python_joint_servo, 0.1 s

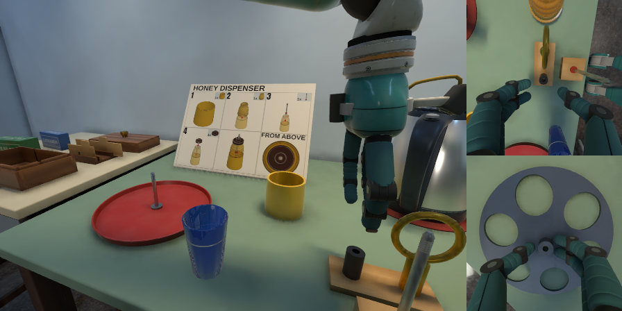R joints 66 87 -69 72 -75 64 -152, 481 -544 22, 4 8 -100, 86 -51 -1, 29, tips 0 -23 145, 12 23 147, -12 23 146. L joints 111 35 -86 94 -84 72 -99, 458 -42 120, 0 -11 -99, -100 1 0, 42, tips 0 30 145, 12 -29 147, -12 -29 147. Torso joints 434. Base. Head 20 18. Camera 191 32 254, 89 32 -31, 34 -94 0
right.servo_j([1.154, 1.523, -1.204, 1.263, -1.301, 1.125, -2.649])
right.gripper.move(0.029)
right.move_thumb(0.000, -0.023, 0.145)
right.move_index(0.012, 0.023, 0.147)
right.move_middle(-0.012, 0.023, 0.146)
left.servo_j([1.934, 0.610, -1.498, 1.639, -1.467, 1.265, -1.728])
left.gripper.move(0.042)
left.move_thumb(0.000, 0.030, 0.145)
left.move_index(0.012, -0.029, 0.147)
left.move_middle(-0.012, -0.029, 0.147)
torso.move(0.434)
base.move(0.000, 0.000, 0.000)
head.move(0.347, 0.312)

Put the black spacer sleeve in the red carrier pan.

right.servo_j([1.154, 1.523, -1.204, 1.262, -1.301, 1.126, -2.650])
right.gripper.move(0.020)
right.move_thumb(0.000, -0.018, 0.145)
right.move_index(0.012, 0.018, 0.147)
right.move_middle(-0.012, 0.018, 0.147)
left.servo_j([1.908, 0.604, -1.500, 1.625, -1.475, 1.261, -1.874])
left.move_thumb(0.000, 0.030, 0.146)
head.move(0.347, 0.310)
